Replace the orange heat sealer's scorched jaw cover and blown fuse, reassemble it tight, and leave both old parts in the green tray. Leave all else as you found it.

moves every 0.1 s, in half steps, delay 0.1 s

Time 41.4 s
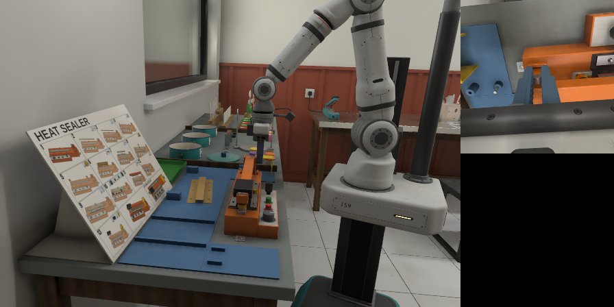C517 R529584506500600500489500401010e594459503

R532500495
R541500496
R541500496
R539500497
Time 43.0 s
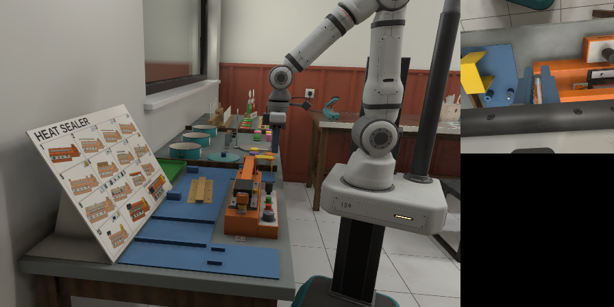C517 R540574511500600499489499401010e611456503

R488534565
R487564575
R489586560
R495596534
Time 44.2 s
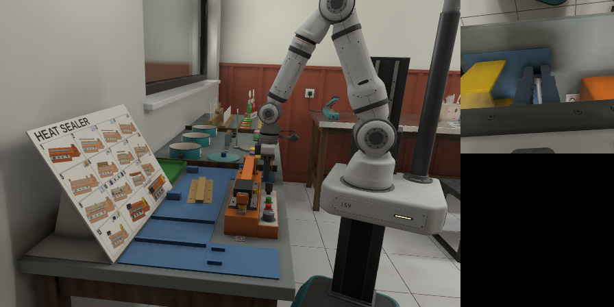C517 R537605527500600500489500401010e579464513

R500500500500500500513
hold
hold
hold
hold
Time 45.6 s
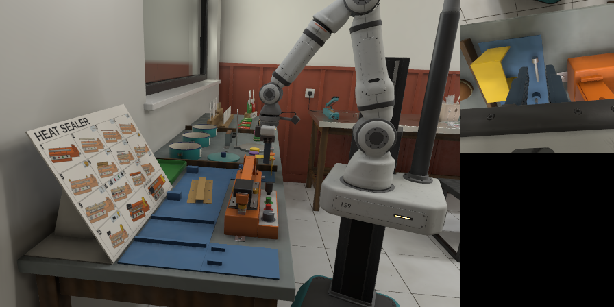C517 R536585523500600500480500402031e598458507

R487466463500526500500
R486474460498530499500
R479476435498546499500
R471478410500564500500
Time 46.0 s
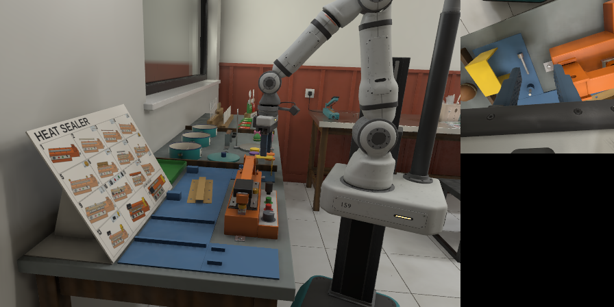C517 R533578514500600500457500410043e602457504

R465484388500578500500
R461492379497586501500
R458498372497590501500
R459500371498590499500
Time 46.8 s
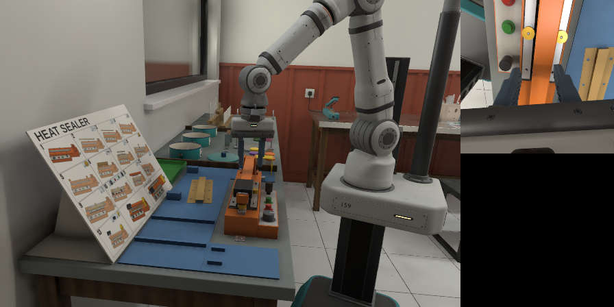C517 R517575467500600500400500502043e588461492

R491500472499522502500
hold
hold
hold
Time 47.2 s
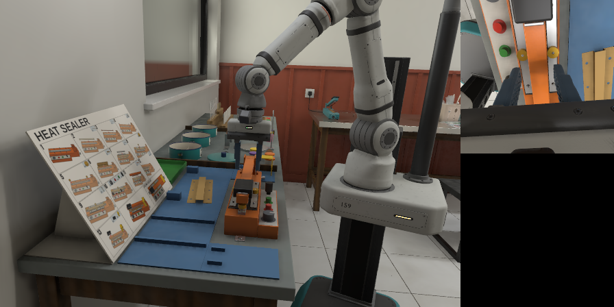C517 R516575463500600500401500512043e586462490

R497516501
R497532501
R497540501
R500538500
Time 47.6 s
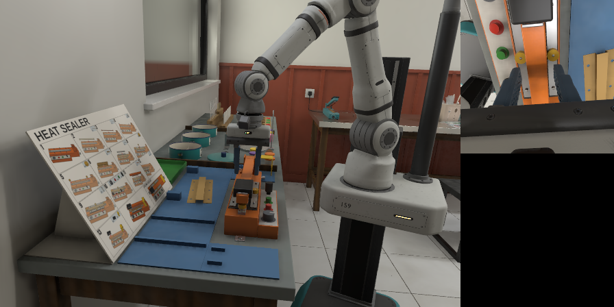C517 R515581463500600500401500512043e583463489

R502530501
R500522500
R500510500
hold
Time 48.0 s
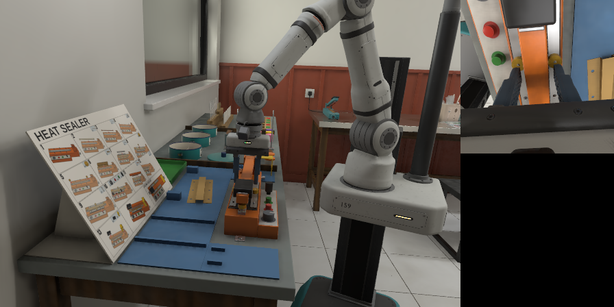C517 R516586463500600500401500511043e580464488

hold
R500500500500500500460
R500500500500500500460
R500500500500500500460
R500500500500500500462
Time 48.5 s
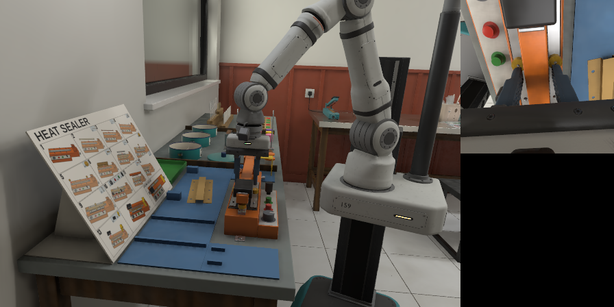C517 R516586463500600500401500511029e580464488

hold
hold
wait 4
R500474500
R500446500
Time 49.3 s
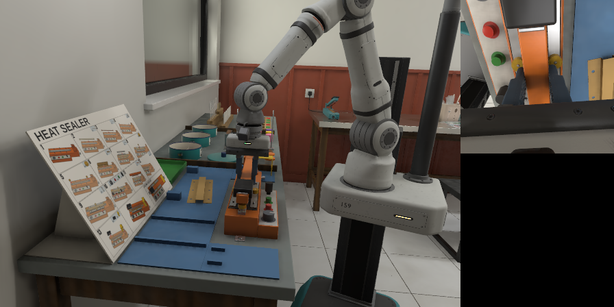C517 R516585463500600500401500511028e581464488

R494422503500500500500
R483418506
R455436514
R431462525
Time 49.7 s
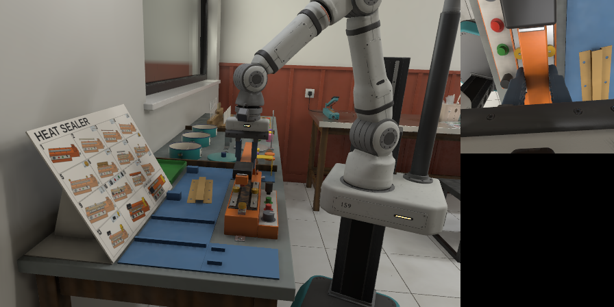C517 R513570464500600500401500511028e586461491

R413486531
R413500531
R434506522
R455506518
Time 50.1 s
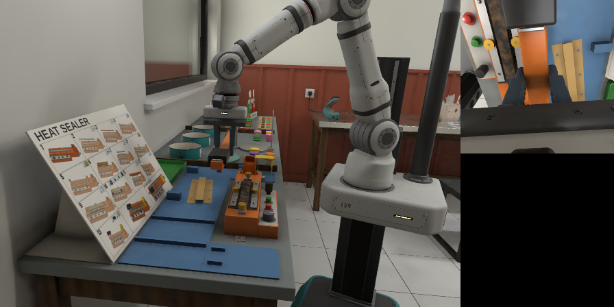C517 R496568471501600500401501511028e575466491

R457508526
R446512543
R435520569
R435522590
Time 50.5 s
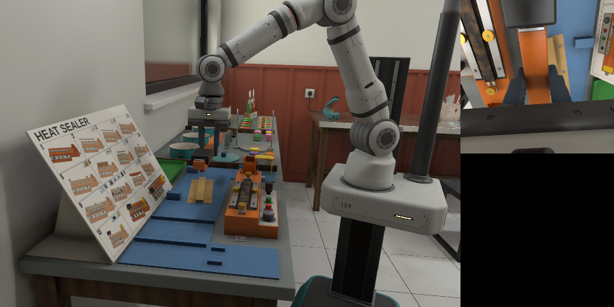C517 R486571478500600500401500511028e566470493

R435524601
R437526602
R441532595
R447542585
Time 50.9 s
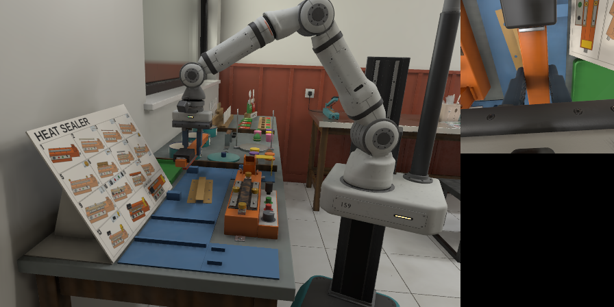C517 R473576499500600499401500511028e555477501

R464562560
R479578532
R494580510
R499572502
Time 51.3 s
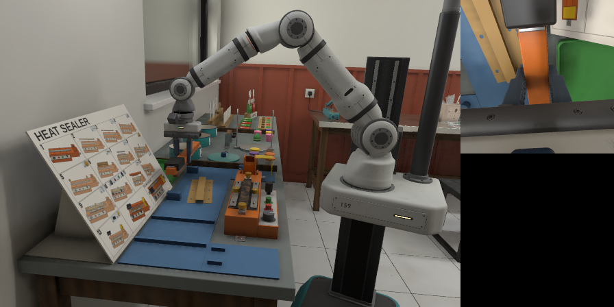C517 R466590510500600500401500511028e546485505

R502550501
R501528498
R501510498
hold
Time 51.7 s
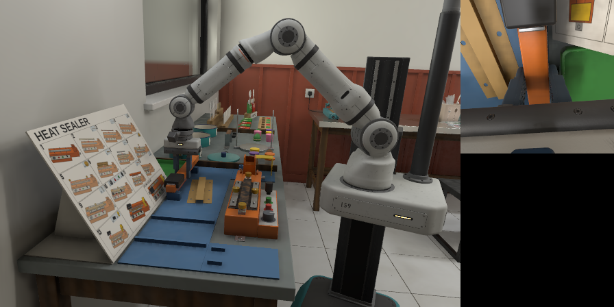C517 R466600510500600500401500511028e543488505

hold
R500500500500500500513
hold
hold
hold
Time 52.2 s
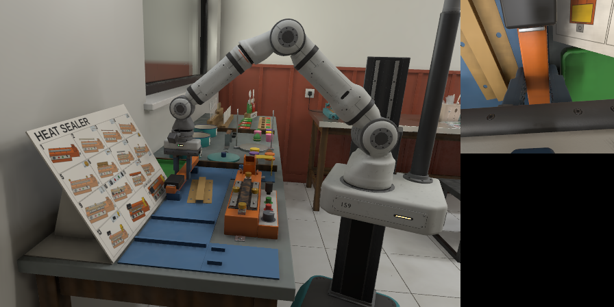C517 R466600510500600500401500511037e543488505

hold
hold
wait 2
R502478501
R502458501
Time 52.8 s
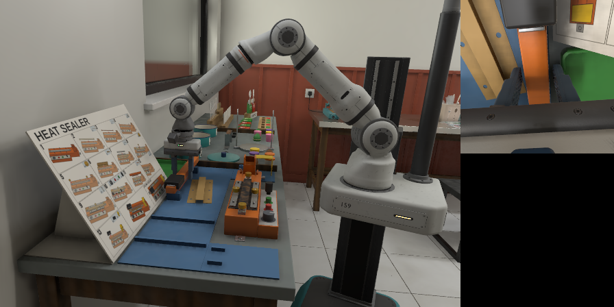C517 R466599510500600500401500511041e543488505

R501446498500502500500
R507450492500504500488
R523464476500514500500
R544480456500524500500
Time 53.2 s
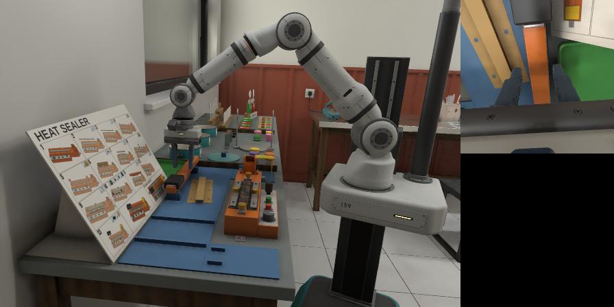C517 R468589508500600500401500516035e548482504

R562490432500536500500
R576494419498544499500
R584492412498550499500
R585492411501550498500
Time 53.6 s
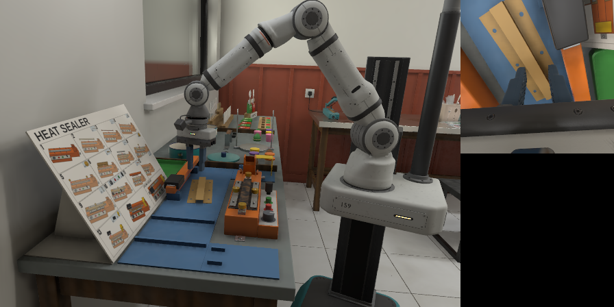C517 R483587492500600500410500544029e559474497

R586492409501550498500
R584492410498550499500
R581492415498548499500
R575494421498544499500
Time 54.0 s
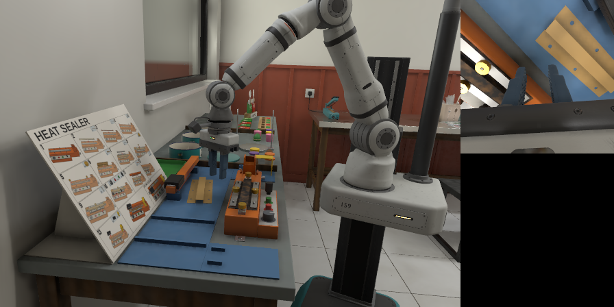C517 R500586473500600500432500573029e570468490

R558496439498534499500
R539496460498524499500
R518498480500514500500
hold
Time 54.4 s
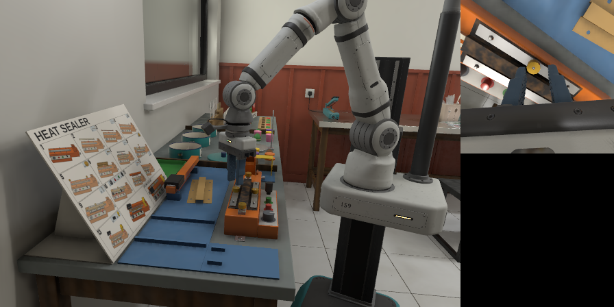C517 R509585463500600500447500585029e576466487

hold
hold
hold
R500512500
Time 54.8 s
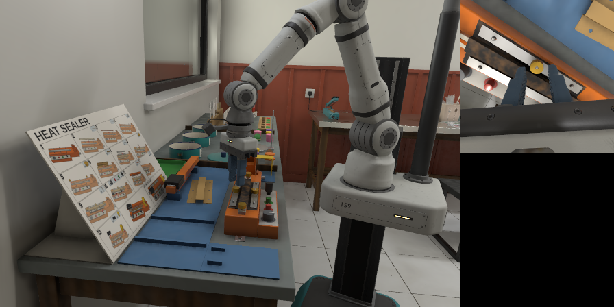C517 R509585463500600500447500585029e576466487

R500522500
R500524500
R500516500
R502508501
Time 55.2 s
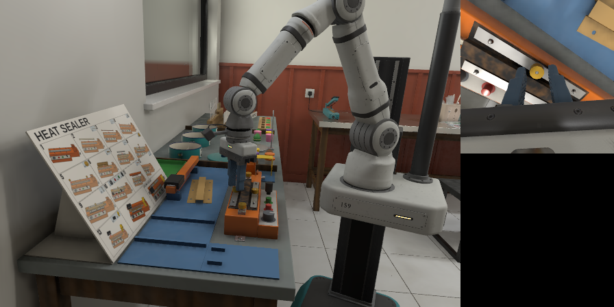C517 R509589463500600500447500585029e573467486

hold
hold
R500500500500500500472
hold
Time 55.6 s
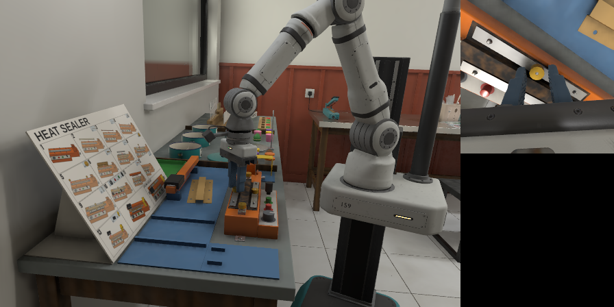C517 R509590463500600500447500585025e573467486

hold
hold
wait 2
R500500500500454500500
R500500500500406500500
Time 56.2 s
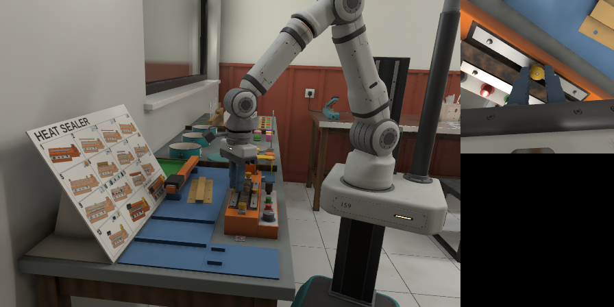C517 R509590463500600500445500583019e573467486

R500500500500386500500
R500500500500384500500
R500500500500384500500
R500500500500384500500
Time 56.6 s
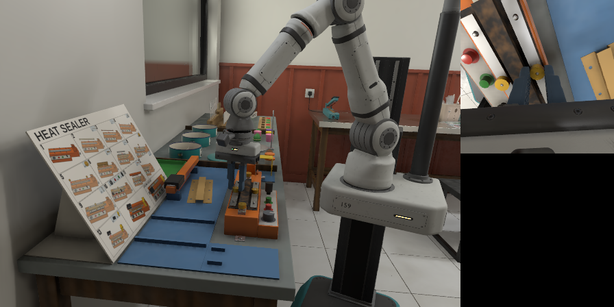C517 R509590463500600500401500517019e573467486

R500500500500384500500
R500500500500384500500
R500500500500384500500
R500500500500384500500
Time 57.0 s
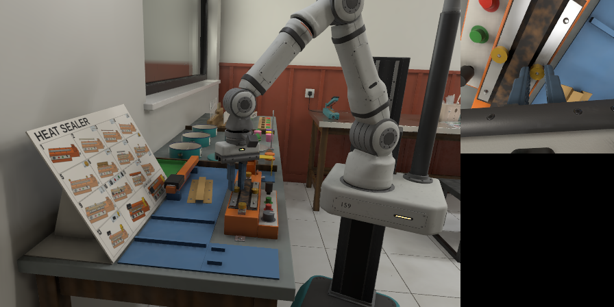C517 R509590463501600500421500438019e573468486

R500500500499384502500
R500500500499386502500
R502500501500386500500
R502500501500384500500
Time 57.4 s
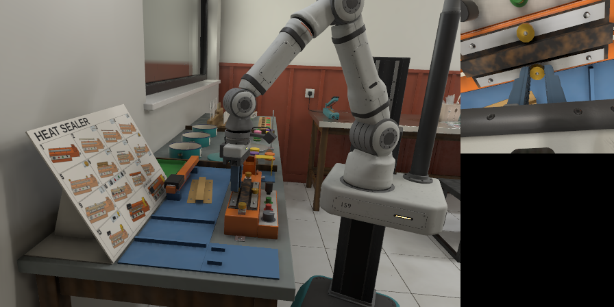C517 R509590463500600500492500400019e573467486

R502500501500384500500
R502500501500384500500
R502500501500384500500
R502500501500384500500
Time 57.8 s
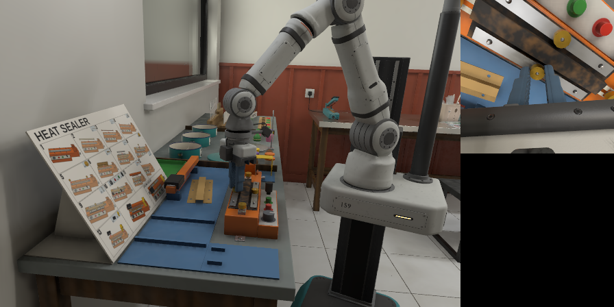C517 R509590463500600500569499428019e573467486

R501500503500384500500
R501500503500384500500
R501500503501384503500
R499500502501384503500
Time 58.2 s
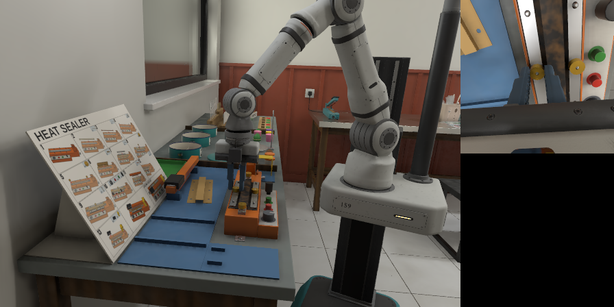C517 R509590462501600500600499503019e573467486

R499500502502384501500
R499500502500384500500
R499500502500384500500
R499500502499386502500
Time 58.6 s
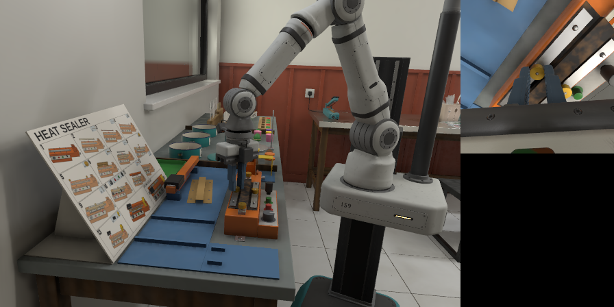C517 R509590463501600500565500576019e573467486

R499500502499386502500
R499500502499392502500
R499500502500430500500
R499500502500472500500
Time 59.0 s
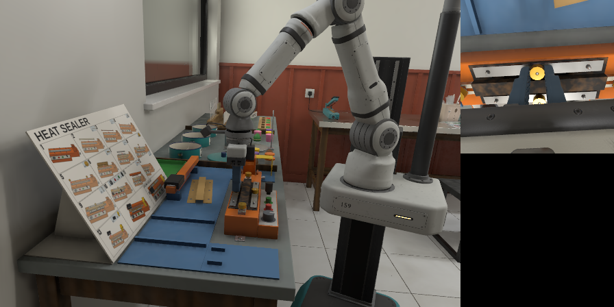C517 R509590463501600500493500600019e573467486

hold
hold
R499500502500502500510
R499500502500510500508
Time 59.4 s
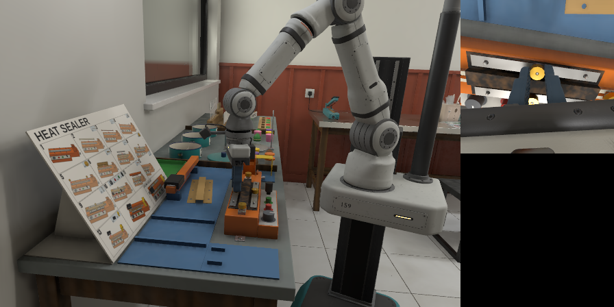C517 R509590463501600500488500599019e573467486

R499500502500548500500
R500500500500588500500
R500500500500610500500
R500500500500616500500
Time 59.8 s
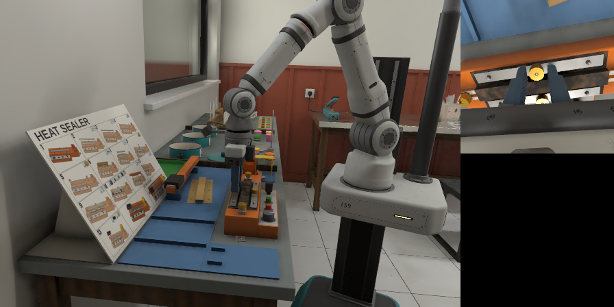C517 R509590463500600500539500592027e573467486

R500500500500616500500
R500500500500616500500
R500500500500616500500
R500500500501616498500
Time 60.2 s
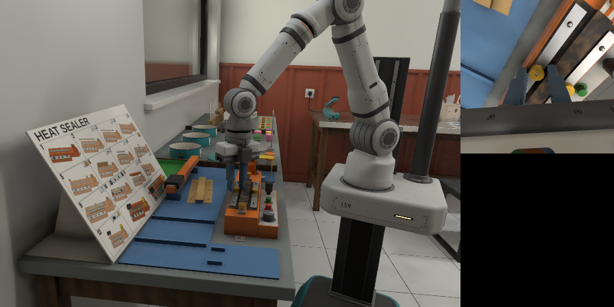C517 R509590463500600500595500532027e573467486

R500498500501614498500
R500498500500614500500
R500500500500616500500
R500500500500616500500
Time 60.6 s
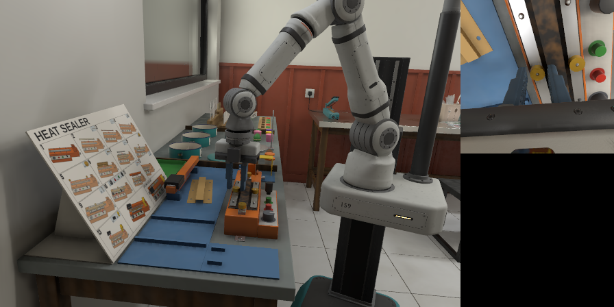C517 R509590463500600500588500452027e573467486

R498500499500616500500
R500500500500616500500
R500500500498616499500
R500500500498616499500
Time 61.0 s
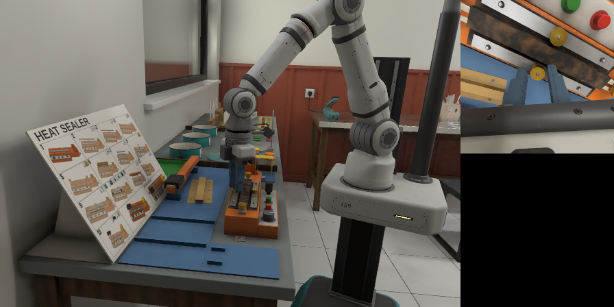C517 R509590463500600500523500403027e573467486

R500500500500616500500
R500500500500614500500
R500500500500614500500
R502498501500616500500
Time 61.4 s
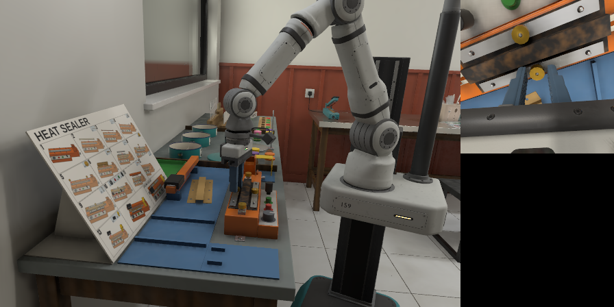C517 R509590463500600500444500417027e573467486

R500498500498616499500
R500500500498616499500
R500500500500616500500
R500500500501616498500
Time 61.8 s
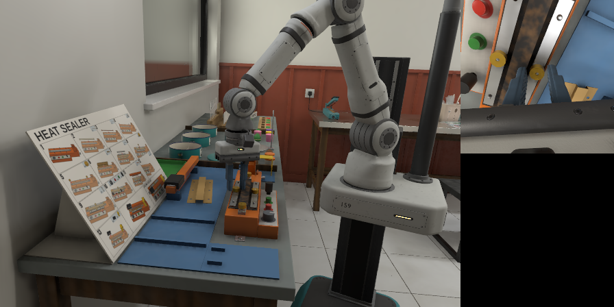C517 R509590463500600500401500486027e573467486

R500500500500616500500
R500500500500608500473
R502500501500568500500
R500500500500518500500
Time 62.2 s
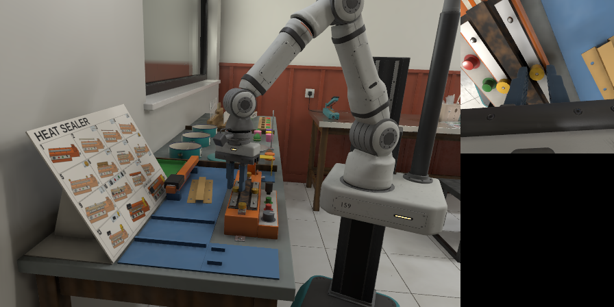C517 R509590463500600500416500554020e573467486

R500500500500458500500
R500500500500412500500
R500500500500390500500
R500500500500384500500
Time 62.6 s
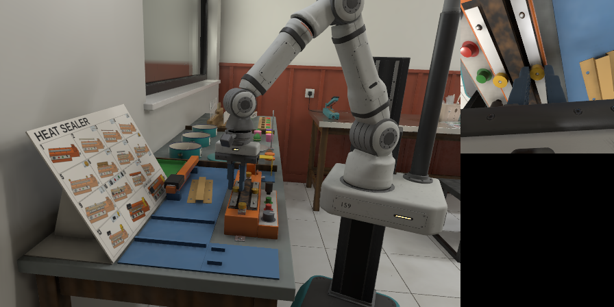C517 R509590463500600500400500507019e573467486

R500500500500384500500
R500500500500384500500
R500500500500384500500
R500500500499384502500
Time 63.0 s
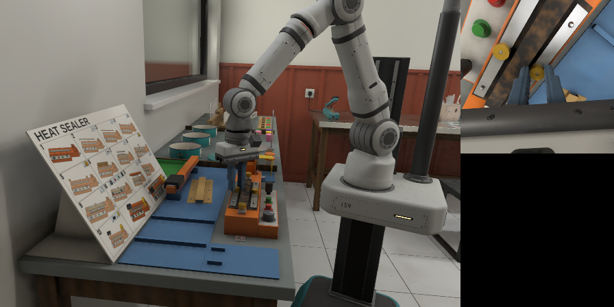C517 R509590463501600500428500430019e573468486

R500500500499384502500
R500500500500384500500
R500500500500386500500
R500500500500386500500
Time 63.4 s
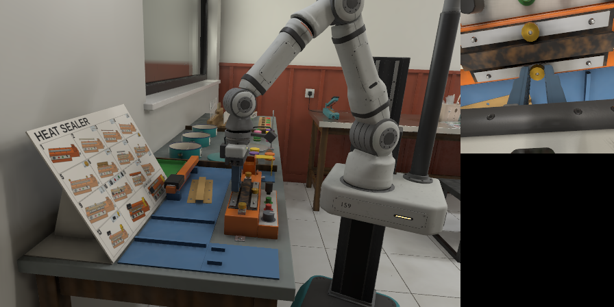C517 R509590463500600500503500400019e573467486

R500500500500384500500
R500500500500384500500
R500500500499384502500
R500500500499384502500
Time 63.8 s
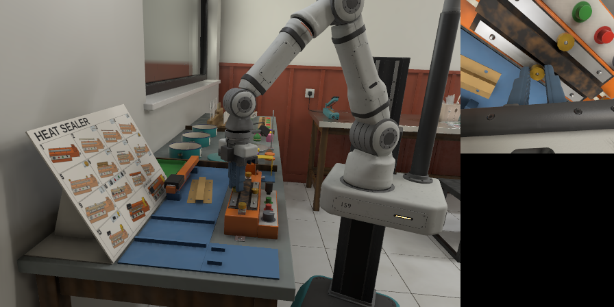C517 R509590463500600500576500435019e573467486

R500500500500384500500
R500500500500384500500
R500500500500384500500
R500500500500384500500
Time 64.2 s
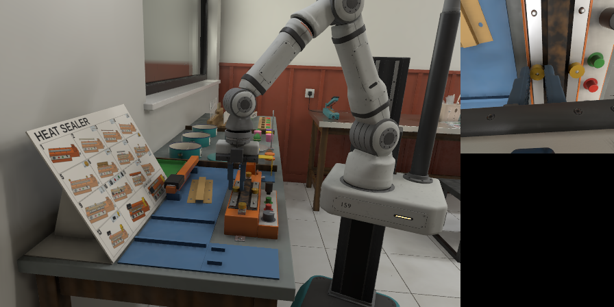C517 R509590463501600500599499513019e573467486

R499500502499384502500
R499500502499384502500
R499500502499384502500
R499500502501384503500
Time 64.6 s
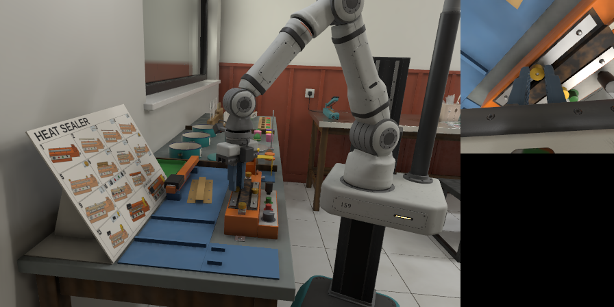C517 R509590463501600500557500582019e573468486

R500500500501386503500
R500500500499392502500
R500500500500430500500
hold
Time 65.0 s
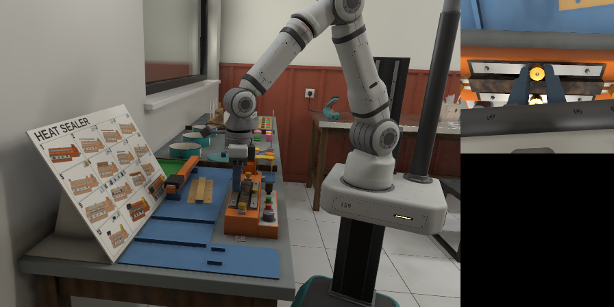C517 R509590463500600500490500599019e573467486

R500500500500496500500
hold
R500500500500500500510
R500500500500500500508
R500500500500508500500
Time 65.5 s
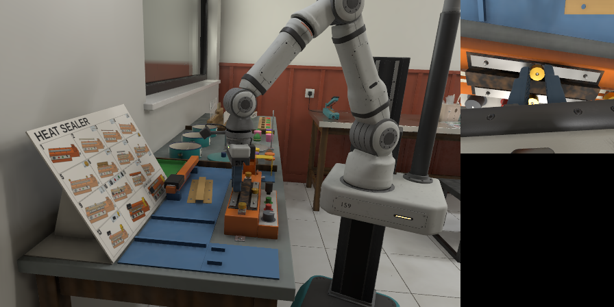C517 R509590463500600500488500599023e573467486

R500500500500548500500
R500500500500588500500
R500500500500610500500
R500500500500614500500
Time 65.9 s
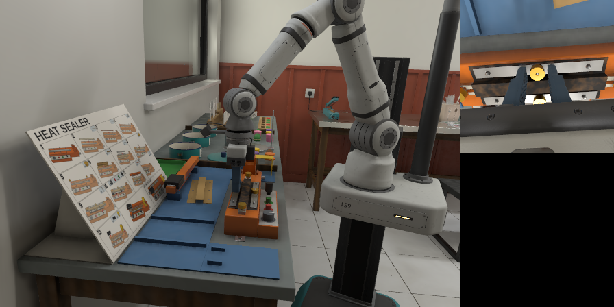C517 R509590463500600500529500596027e573467486

R500500500500616500500
R500500500500616500500
R500500500500616500500
R500500500498616499500
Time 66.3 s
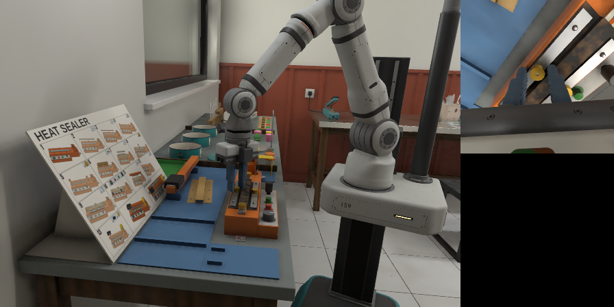C517 R509590463500600500591500542027e573467486

R500500500498616499500
R499500502500616500500
R500500500501614498500
R500498500500614500500
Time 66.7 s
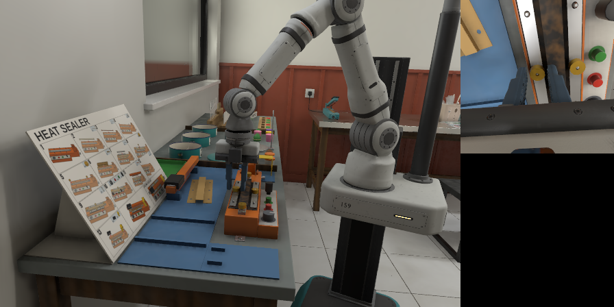C517 R509590463500600500592500461027e573468486

R500498500500616500500
R502500501500616500500
R500500500498616499500
R500500500498616499500
